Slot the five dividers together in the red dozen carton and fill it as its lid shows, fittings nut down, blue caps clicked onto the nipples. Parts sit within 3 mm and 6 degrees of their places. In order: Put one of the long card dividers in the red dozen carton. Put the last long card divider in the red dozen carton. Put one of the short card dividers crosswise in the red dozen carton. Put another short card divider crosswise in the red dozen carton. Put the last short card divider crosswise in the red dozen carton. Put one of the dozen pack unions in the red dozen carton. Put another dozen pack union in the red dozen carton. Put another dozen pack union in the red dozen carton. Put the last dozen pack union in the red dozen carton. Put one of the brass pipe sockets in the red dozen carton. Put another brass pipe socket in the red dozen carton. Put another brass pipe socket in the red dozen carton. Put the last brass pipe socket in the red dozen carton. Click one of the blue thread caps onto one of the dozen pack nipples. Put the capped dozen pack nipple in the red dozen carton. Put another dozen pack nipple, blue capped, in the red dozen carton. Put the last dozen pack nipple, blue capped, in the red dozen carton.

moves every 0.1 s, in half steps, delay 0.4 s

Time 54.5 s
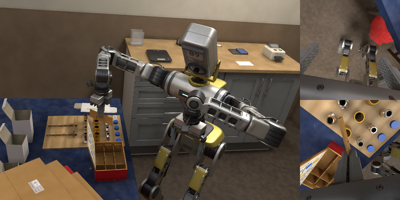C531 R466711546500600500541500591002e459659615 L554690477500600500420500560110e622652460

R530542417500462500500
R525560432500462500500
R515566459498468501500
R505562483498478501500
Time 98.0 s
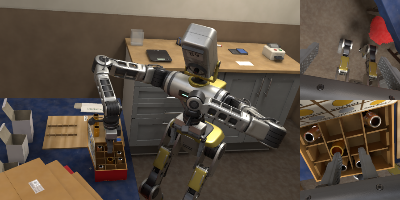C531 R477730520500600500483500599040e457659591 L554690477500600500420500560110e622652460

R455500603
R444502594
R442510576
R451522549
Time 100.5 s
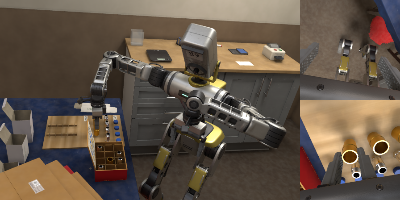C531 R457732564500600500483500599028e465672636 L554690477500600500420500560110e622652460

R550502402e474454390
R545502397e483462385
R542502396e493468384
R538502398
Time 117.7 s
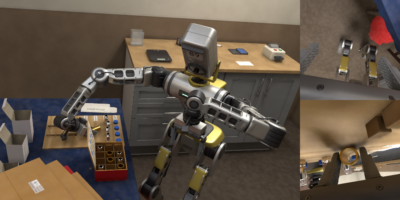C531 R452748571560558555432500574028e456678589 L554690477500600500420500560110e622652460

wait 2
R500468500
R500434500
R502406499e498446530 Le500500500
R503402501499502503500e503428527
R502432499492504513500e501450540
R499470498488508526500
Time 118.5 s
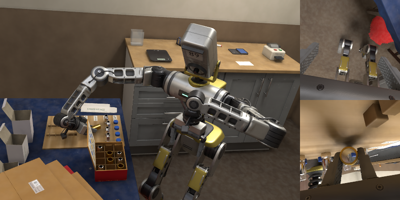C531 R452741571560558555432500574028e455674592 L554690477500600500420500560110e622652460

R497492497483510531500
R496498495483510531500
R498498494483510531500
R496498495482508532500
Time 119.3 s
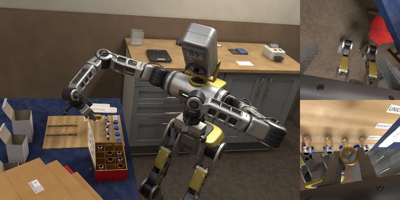C531 R452726570542582539441492580028e457662610 L554690477500600500420500560110e622652459

R494500496482510532500
R494500496482508532500
R495502498483508531500
R495502498483510531500
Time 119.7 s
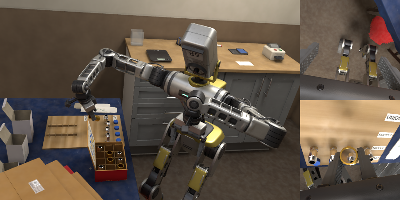C531 R451726569519595523450489586028e461666625 L554690477500600500420500560110e622652460

R495502498482510532500
R495502498482508532500
R495502498482508532500
R494502496483510531500
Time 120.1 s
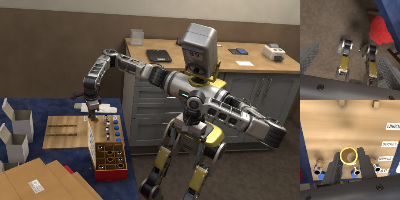C531 R449727569499599511458489590028e464669632 L554690477500600500420500560110e622652460

R494504496483510531500
R495504498483508531500
R496504499483508531500
R496506499484508527500
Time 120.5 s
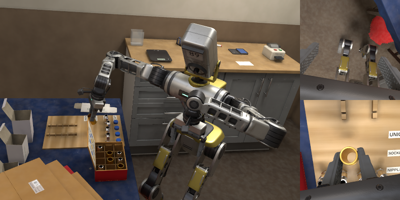C531 R448727568475597498467493594028e468674640 L554690477500600500420500560110e622652460

R497518499488506521500
R500532500493504515500
R500544500496502508500
R501550502
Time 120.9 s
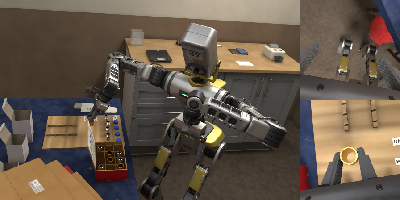C531 R447728567452587490474497597028e472678645 L554690477500600500420500560110e622652460

R501542502
R500530500
R502518499e490492491
R502512499e492492494
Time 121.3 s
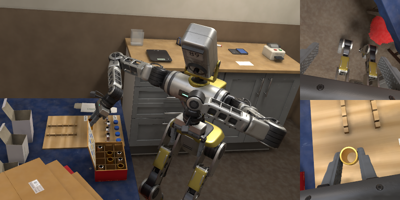C531 R447737567444582487477500597028e472678645 L554690477500600500420500560110e622652460

Re497496497
hold
hold
R498504501500500500512
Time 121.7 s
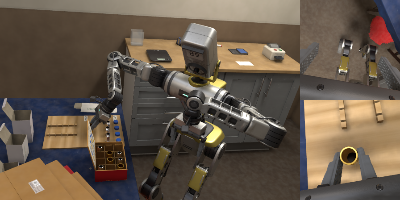C531 R447742567444582487477500597028e471676643 L554690477500600500420500560110e622652460

hold
hold
hold
R501494502
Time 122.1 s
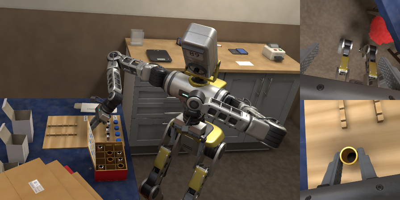C531 R447742567444582487477500597040e471676643 L554690477500600500420500560110e622652460

R500470500
R500448500501500497500
R497456499503502490500
R497478499504502482500
R498494501505502473500
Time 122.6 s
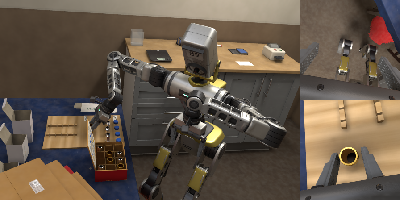C531 R447742567444582487477500597040e471676644 L554690477500600500420500560110e622652460

R503500501507504466500
R504500501508504463500
R504500499508504463500
R504500501508504461500
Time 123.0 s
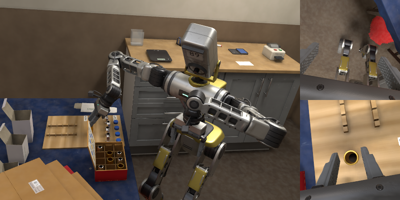C531 R447734567450586489478500598040e472676645 L554690477500600500420500560110e622652460

R504502501508504463500
R503502501506504470500
R503500501505502477500
R502500499504500486500
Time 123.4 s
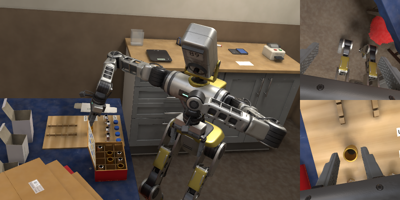C531 R447734568474597495481500598040e470675642 L554690477500600500420500560110e622652460

hold
hold
hold
R500518500500502500500
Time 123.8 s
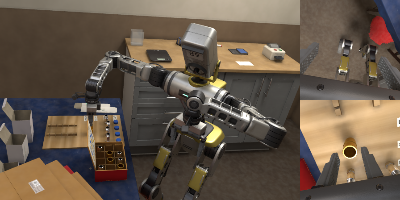C531 R448734568499600500483500599040e466673637 L554690477500600500420500560110e622652460

R500532500
R500526500
hold
R500502500
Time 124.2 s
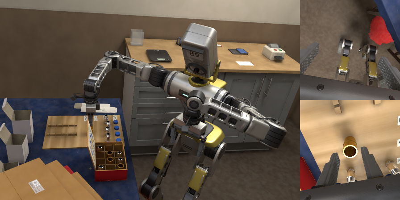C531 R448734567500600500483500599040e466673637 L554690477500600500420500560110e622652460

R500500500500500500460
hold
hold
hold
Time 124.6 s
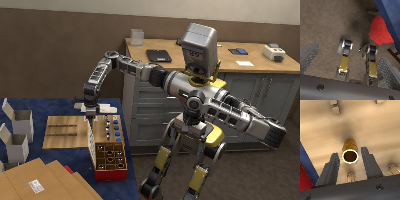C531 R448739567500600500484500599040e466673637 L554690477500600500420500560110e622652460

R500494500
R503470497
R511442490
R532430470
R553436452
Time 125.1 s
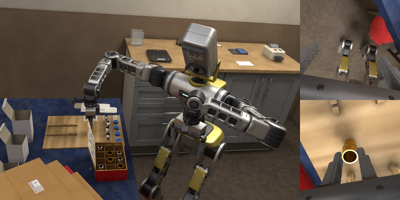C531 R448739568500600500484500599028e466673637 L554690477500600500420500560110e622652460

R569456436
R577476429
R580492427e473472425
R582500427e478468412
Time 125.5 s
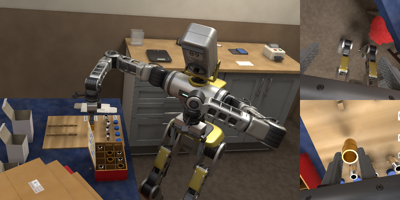C531 R451729564500600500484500599028e465672635 L554690477500600500420500560110e622652460

R582500425
R579502428
R567502438
R551502452
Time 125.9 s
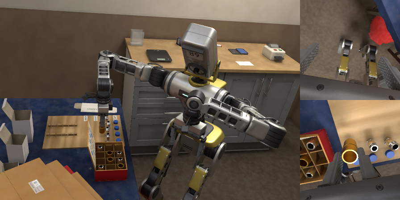C531 R467722549500600500484499599028e459667621 L554690477500600500420500560110e622652460

R529500473
hold
hold
hold
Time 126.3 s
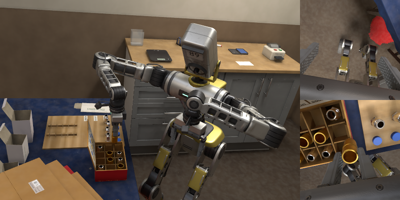C531 R483723534500600501484499599028e456662600 L554690477500600500420500560110e622652460

R500524500
R502548499e499512492
R502564499e499516490
R501566497
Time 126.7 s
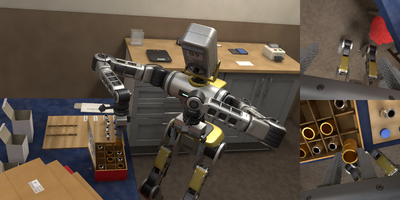C531 R487723531500600500484500599028e456661595 L554690477500600500420500560110e622652460

R500552500
R500532500
R500514500
R500504500
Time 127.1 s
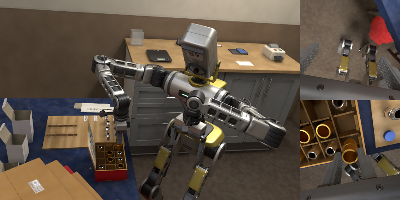C531 R487734530500600500484500599028e456665593 L554690477500600500420500560110e622652460

hold
hold
R501502502500500500510
R500502500500500500503
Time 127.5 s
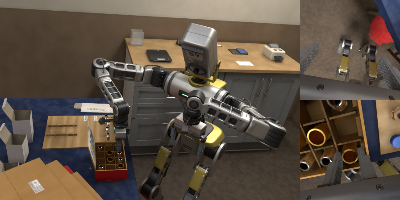C531 R487740530500600500484500599028e456667593 L554690477500600500420500560110e622652460

R499488503
R499464503
R492452507499500503500
R479456518498500507500
R457470528500500511507
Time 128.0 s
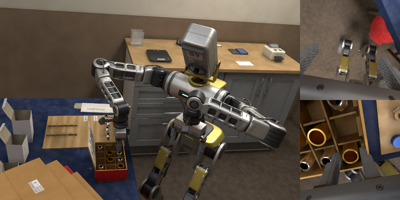C531 R487740530500600500484500599031e456668593 L554690477500600500420500560110e622652460

R434488530498500513500
R434506523498500513500
R454522514500500511500
R479524505
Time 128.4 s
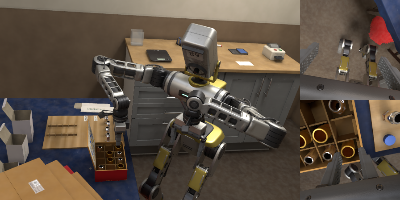C531 R485732532498600499484500599031e456665597 L554690477500600500420500560110e622652460

R492514501
hold
R500500500
hold
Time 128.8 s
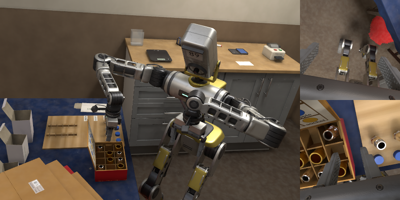C531 R473732537489599498484500599038e456666606 L554690477500600500420500560110e622652460

B496500500
B483500500
B468500500
B457500500
B455500500
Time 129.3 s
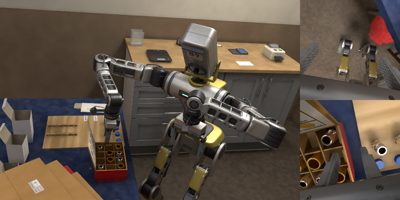C531 R472734538488599498484500599038e456667606 L554690477500600500420500560110e622652460

B462500500
B477500500
hold
R497502497500498500500
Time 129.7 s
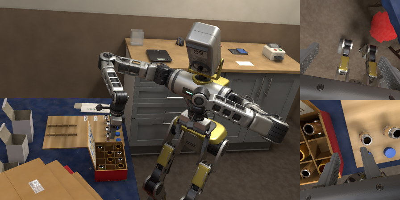C531 R479734547488599499484500599038e463667615 L561690487500600500420500560110e629652469

hold
hold
hold
hold
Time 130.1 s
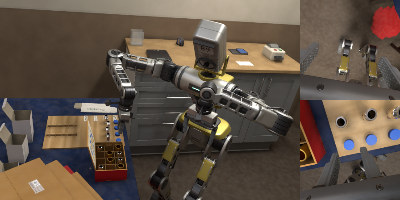C531 R486734556488599498483500599038e470667624 L568690496500600500420500560110e636652478

R500530500
R503560501500502500500
R503570501
R503562501
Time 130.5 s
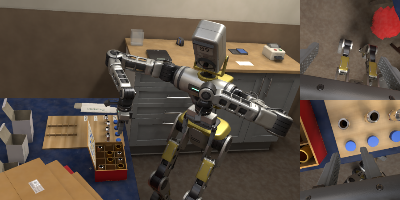C531 R486734556488599498483500598038e470667624 L568690495500600500420500560110e636652478

R501538502
R500514500500500500500
hold
hold
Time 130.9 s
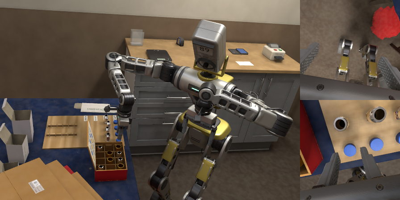C531 R486745556488599498484500599038e469672622 L568690495500600500420500560110e636652478

R500500500500500500462
hold
hold
hold
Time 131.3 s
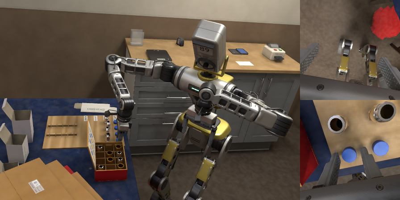C531 R486749556488599498484500599038e469672621 L568690495500600500420500560110e636652478

R500494500
R497468499
R490438497
R471420495
R452416491e504466518
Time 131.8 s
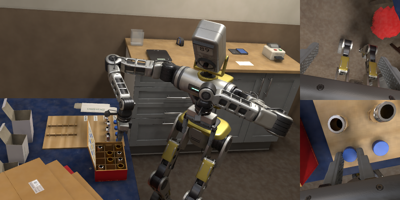C531 R486749556488599499484499599025e469672621 L568690495500600500420500560110e636652478

R443436488
R445460490
R465482496
hold
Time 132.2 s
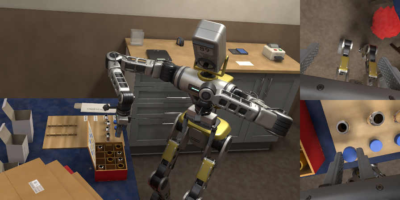C531 R482735555488599498484500599025e470667625 L568690495500600500420500560110e636652478

hold
hold
hold
R502524499
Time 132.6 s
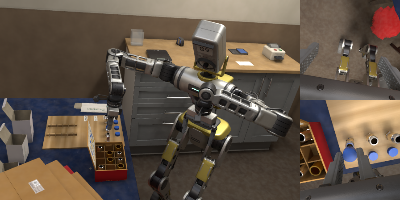C531 R473727554488599498484500599025e470665626 L568690495500600500420500560110e636652478

R503544497
R501542497
R500530500
R500526500
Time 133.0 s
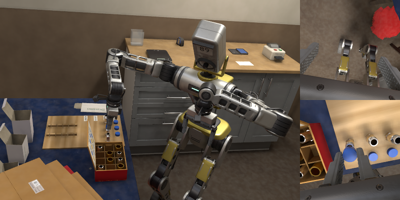C531 R472728554488599498484500599025e470665626 L568690495500600500420500560110e636652478

R500524500
R500526500
R500526500
R501526502
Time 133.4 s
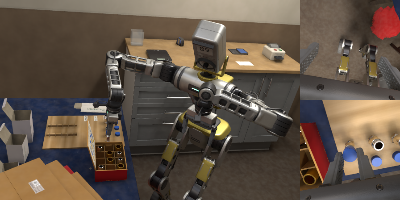C531 R473736553488599499484499599025e470668624 L568690495500600500420500560110e636652478

hold
hold
hold
R501512502
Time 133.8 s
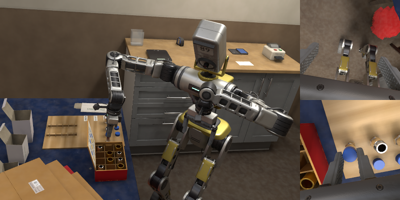C531 R473739553487599498484500599025e469669624 L568690495500600500420500560110e636652478

R501502502
hold
R501502502501500497513
hold
R500500500500500500500
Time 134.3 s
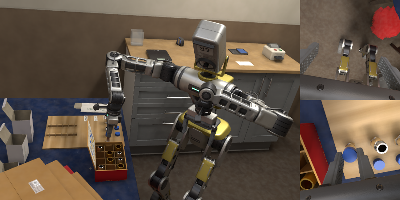C531 R473739553487599498484500599025e469669624 L568690495500600500420500560110e636652478

hold
hold
R498498501
R498496501
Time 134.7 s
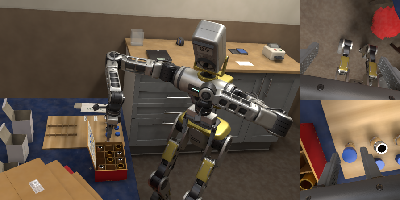C531 R473739553488599499484499599038e469669624 L568690495500600500420500560110e636652478

hold
hold
R500500500500500500462
hold
hold
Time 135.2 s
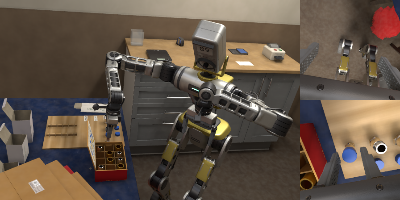C531 R472739553488599498484500599038e469669624 L568690495500600500420500560110e636652478

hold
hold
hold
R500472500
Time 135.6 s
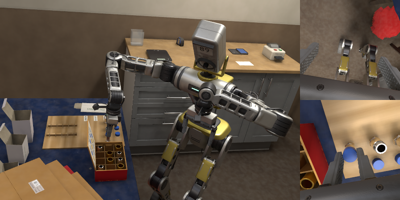C531 R473739553488599498484500599025e469669624 L568690495500600500420500560110e636652478

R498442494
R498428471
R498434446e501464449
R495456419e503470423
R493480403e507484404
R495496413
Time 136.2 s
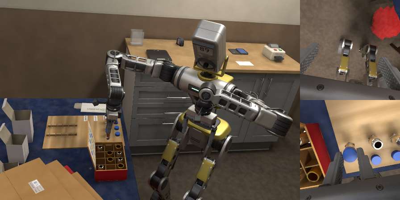C531 R472729551488599498484500599026e470666623 L568690495500600500420500560110e636652478

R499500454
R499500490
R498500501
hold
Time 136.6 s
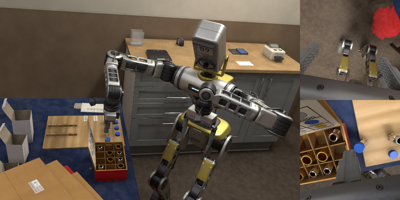C531 R471723532488599499484499599000e471661605 L568690495500600500420500560110e636652478

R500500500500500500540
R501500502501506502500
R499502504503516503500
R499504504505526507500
